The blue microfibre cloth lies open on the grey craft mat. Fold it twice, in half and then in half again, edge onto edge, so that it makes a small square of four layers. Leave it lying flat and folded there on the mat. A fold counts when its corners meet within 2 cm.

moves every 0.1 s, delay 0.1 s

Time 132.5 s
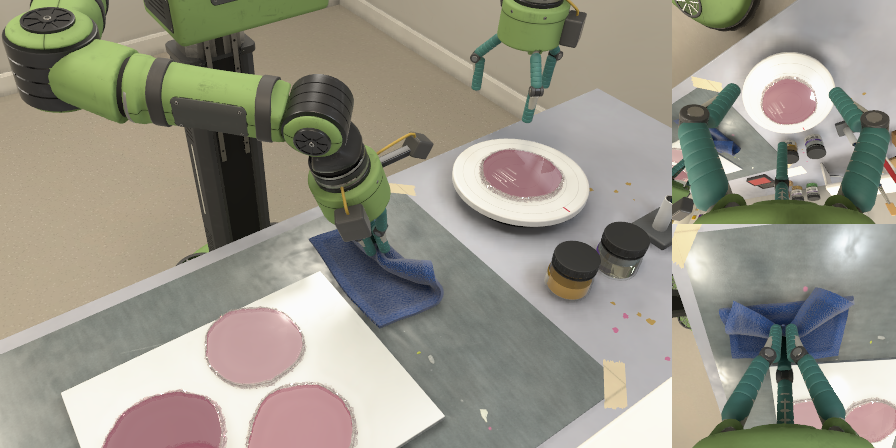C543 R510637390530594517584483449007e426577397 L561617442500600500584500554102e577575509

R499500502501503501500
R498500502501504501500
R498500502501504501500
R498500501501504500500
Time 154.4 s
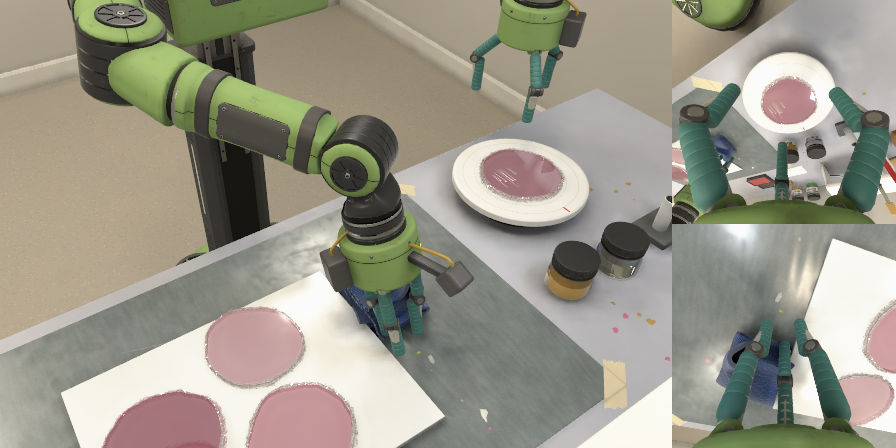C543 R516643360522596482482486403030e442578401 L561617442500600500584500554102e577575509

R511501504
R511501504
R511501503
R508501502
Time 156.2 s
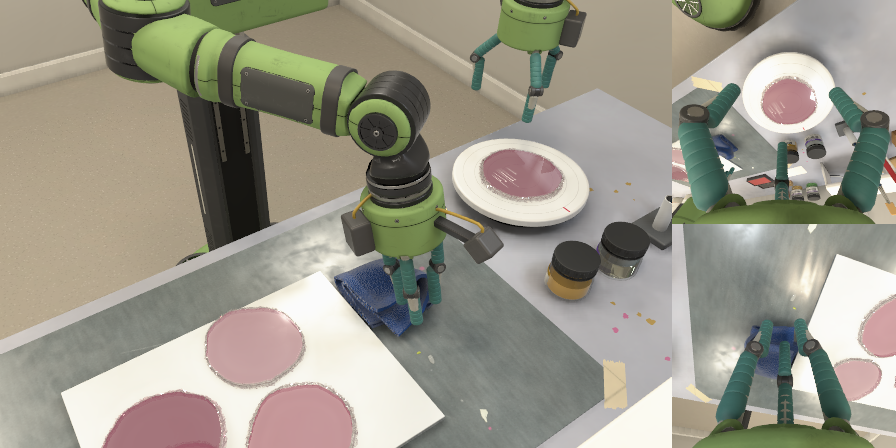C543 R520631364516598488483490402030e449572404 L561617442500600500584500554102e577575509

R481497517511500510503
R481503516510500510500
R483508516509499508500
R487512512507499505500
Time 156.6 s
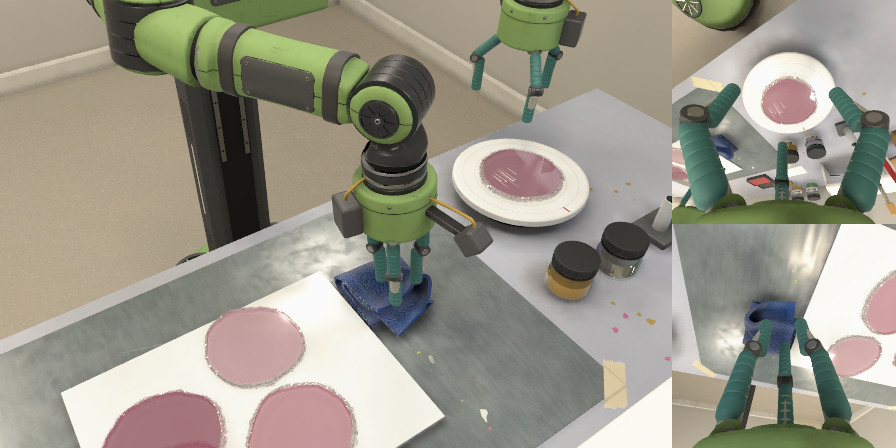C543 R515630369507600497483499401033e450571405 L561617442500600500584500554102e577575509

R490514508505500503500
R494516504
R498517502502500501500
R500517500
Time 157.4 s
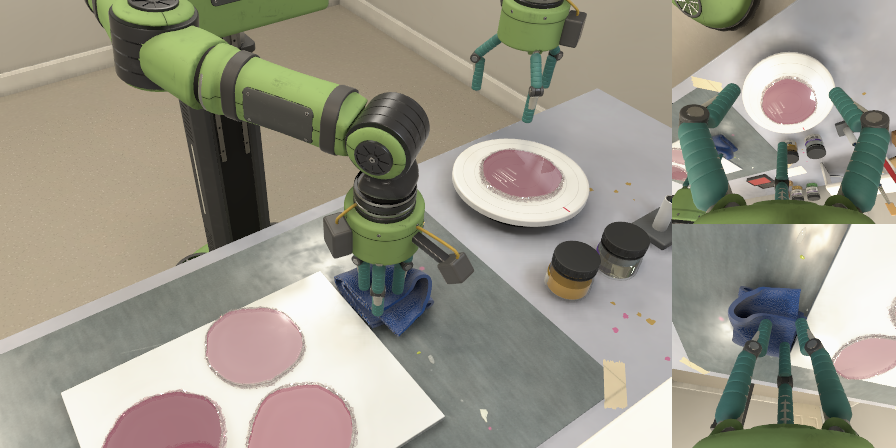C543 R511639372502600505484505401033e450576405 L561617442500600500584500554102e577575509

R499507500
hold
hold
R500501500
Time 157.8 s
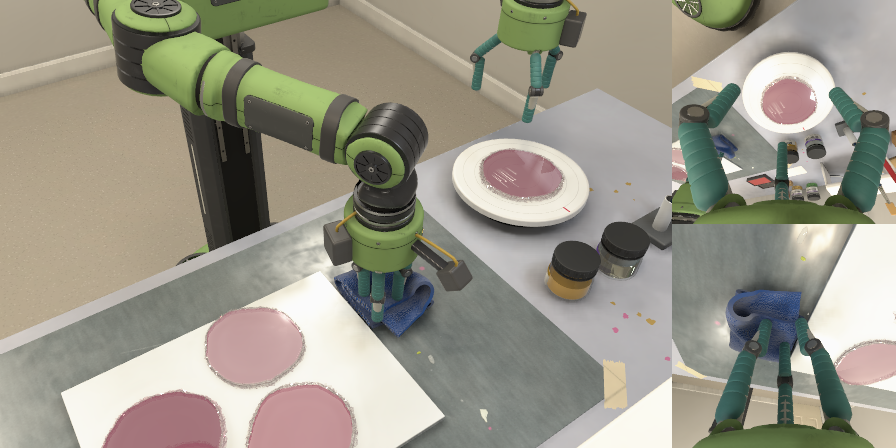C543 R511642372502600505484505401033e450577405 L561617442500600500584500554102e577575509

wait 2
R500501500500500500490
R500501500500500500490
R500501500500500500490
R500501500500500500497
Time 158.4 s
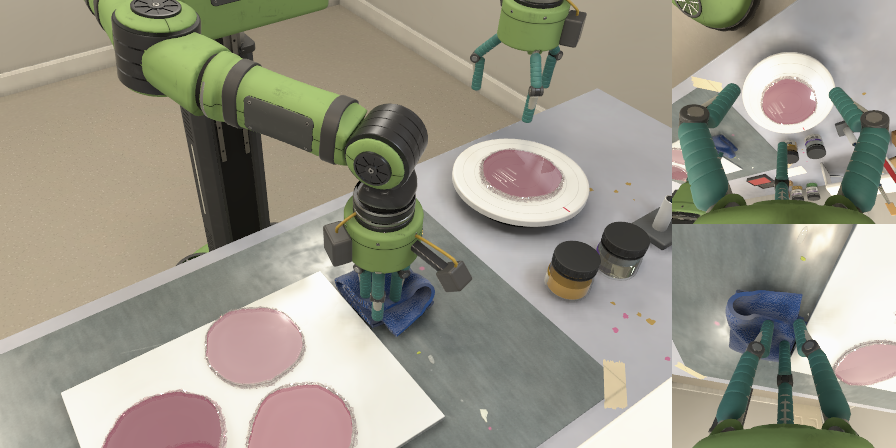C543 R511642372502600505484505401023e450577405 L561617442500600500584500554102e577575509

hold
hold
R500501500500500500490
hold
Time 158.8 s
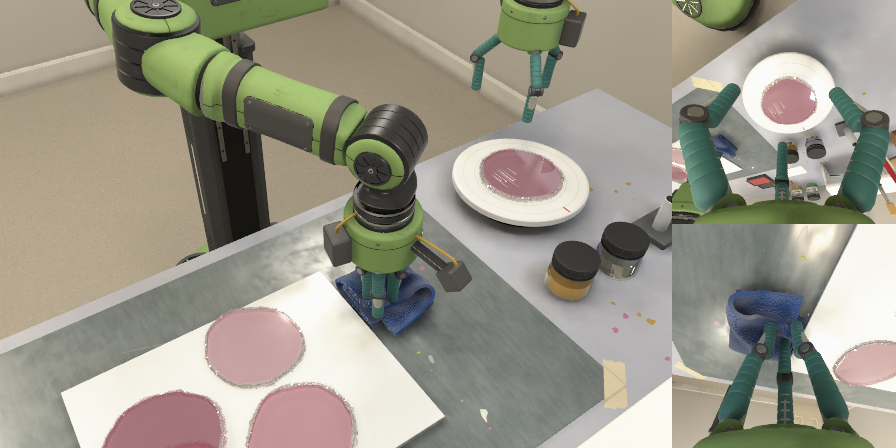C543 R511642372502600505484505401021e450578405 L561617442500600500584500554102e577575509

hold
hold
R500501499500500500494
R500501499500500500494
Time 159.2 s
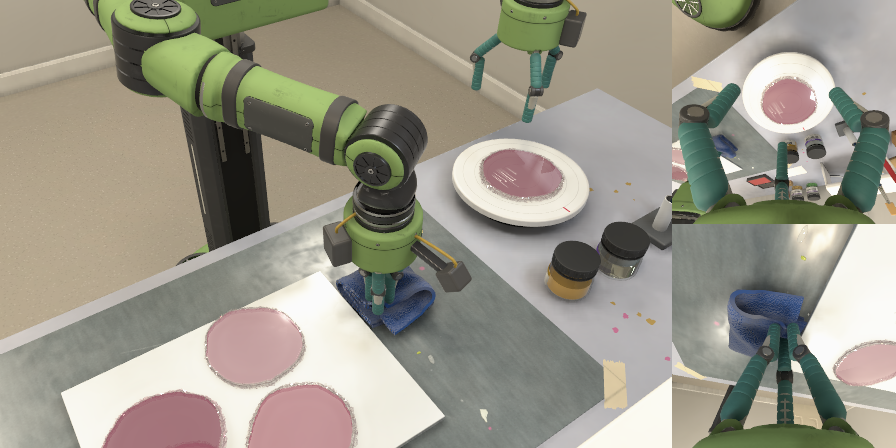C543 R511642372502600505484505401011e450578405 L561617442500600500584500554102e577575509

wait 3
R500500500
R501498500
R501495499
R501493499
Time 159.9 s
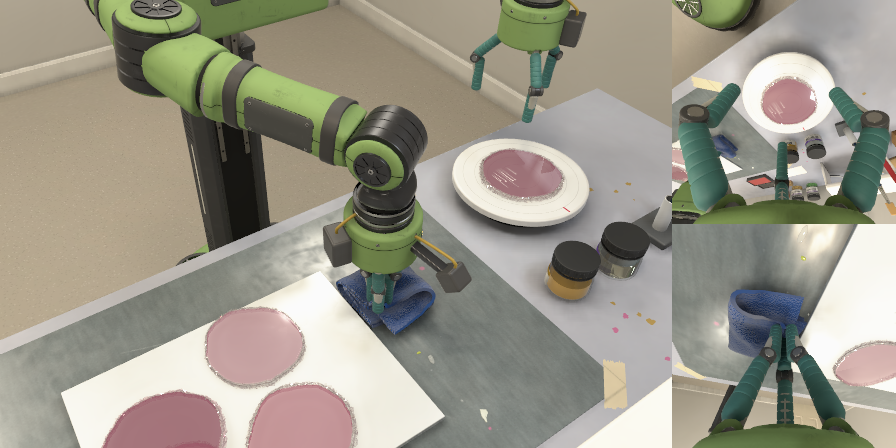C543 R511642372502600505484505401007e450577405 L561617442500600500584500554102e577575509

R501491499
R501491499
R501492499
R501494499
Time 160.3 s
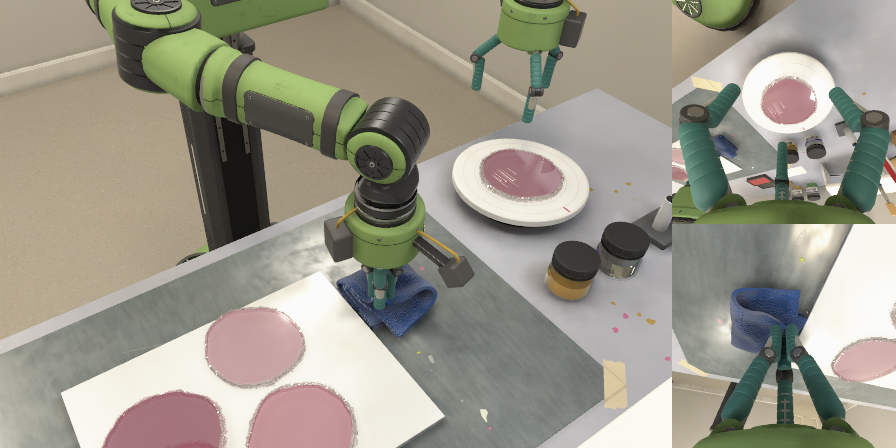C543 R511640372502600505484505401007e450576405 L561617442500600500584500554102e577575509

hold
hold
hold
hold
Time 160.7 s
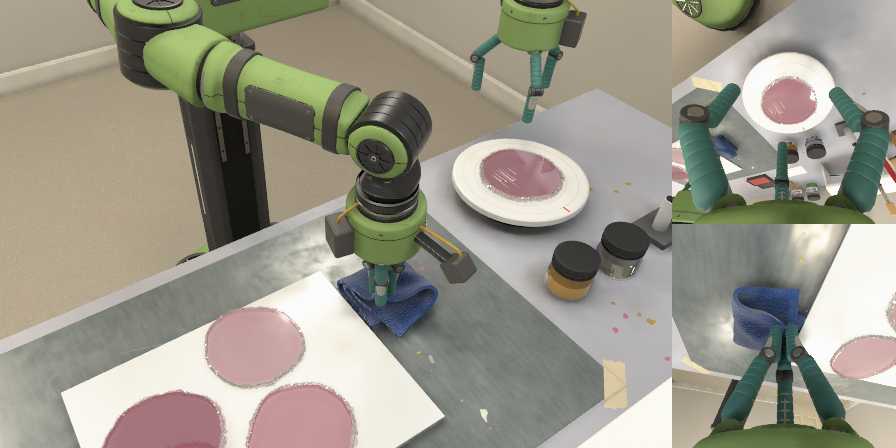C543 R511638372502600505484505401007e451576405 L561617442500600500584500554102e577575509

R502501499498500499500
R503502499496500499500
R505503497495500499500
R505504497496500499500
R505506496497500500500
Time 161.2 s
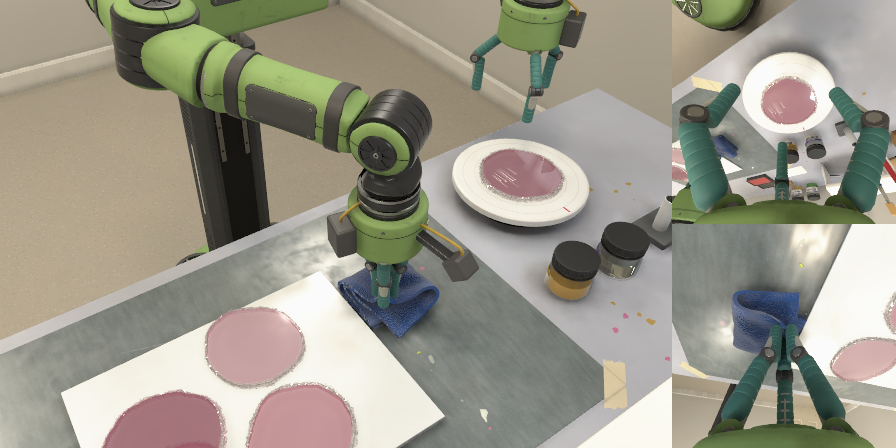C543 R512639371503600501484502401007e450576405 L561617442500600500584500554102e577575509

R504508497
R503508498
R502506499499500500500
hold
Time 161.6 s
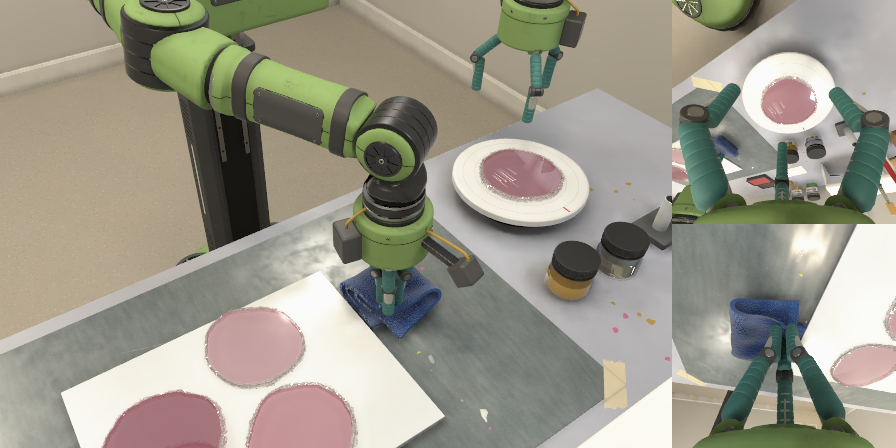C543 R514641370503600499484500401007e452577406 L561617442500600500584500554102e577575509

hold
R500501500
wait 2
R502500498500500499508
R503500497499500499517
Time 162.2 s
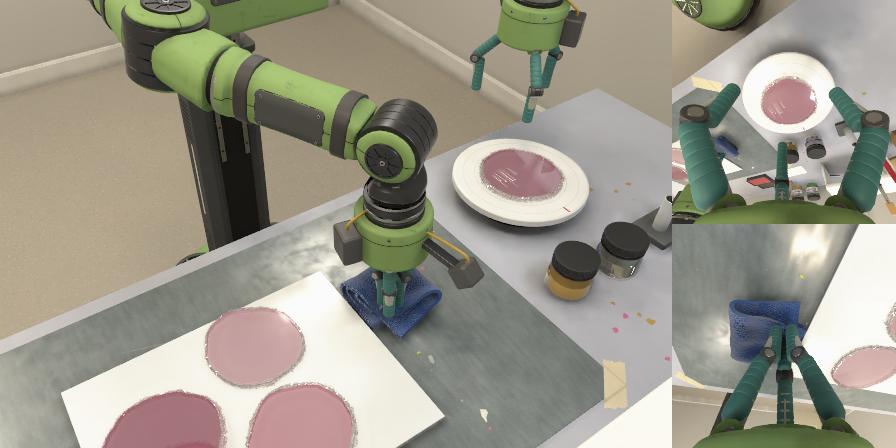C543 R514641370503600499484499401007e452577406 L561617442500600500584500554102e577575509

R505500496
R505501496499500499510
R505500496
R505499497
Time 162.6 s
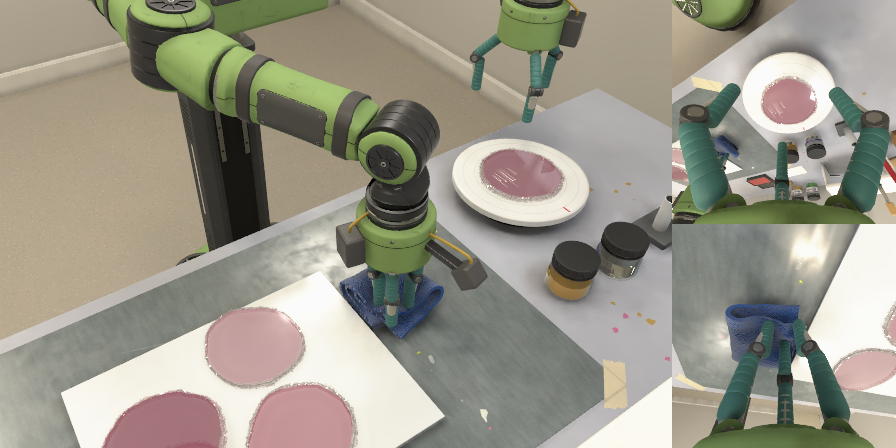C543 R515641369504600498484499401032e454577407 L561617442500600500584500554102e577575509

R504495497500498499500
R503492498500496498500
R501488499500493497500
R499487500501490496500
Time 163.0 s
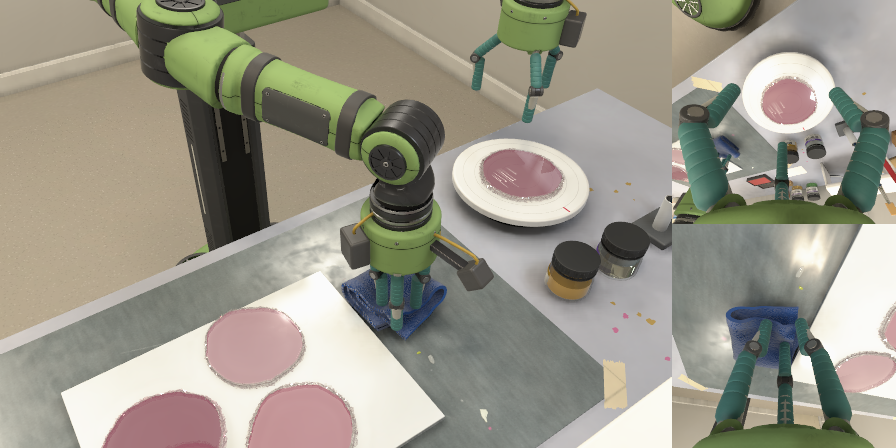C543 R516640368505600498487499401032e455577408 L561617442500600500584500554102e577575509

R497487500502488496500
R495488500503487495500
R494490500504486495500
R493492500504485494500
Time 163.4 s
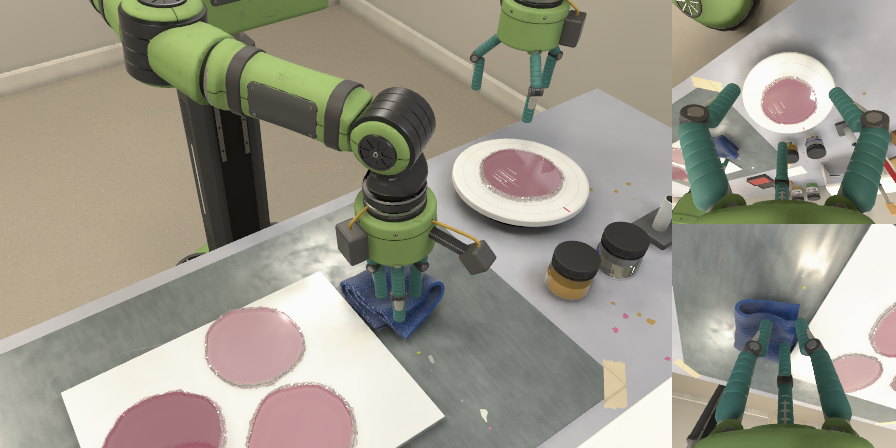C543 R516636368510600500498501400033e452575406 L561617442500600500584500554102e577575509

R494495500505483493500
R495497500505483493500
R496499500504487495500
hold
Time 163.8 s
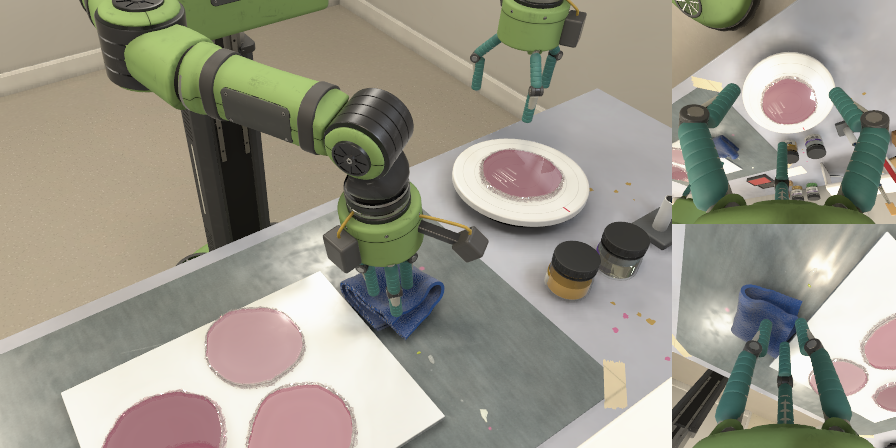C543 R514634368516598508516505401033e447575403 L561617442500600500584500554102e577575509

R499500500
hold
hold
R501503499500498501500
